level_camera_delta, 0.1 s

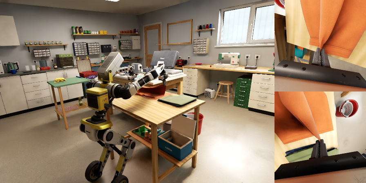R 278 419 1696, 19 97 16, 74 -25 62, 3. L -65 459 1987, 18 97 15, -75 23 -61, 4. Base. Camera 549, -1 27 96, 100 5 0

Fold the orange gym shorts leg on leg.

R511515509502500497497 L506510504502500497496
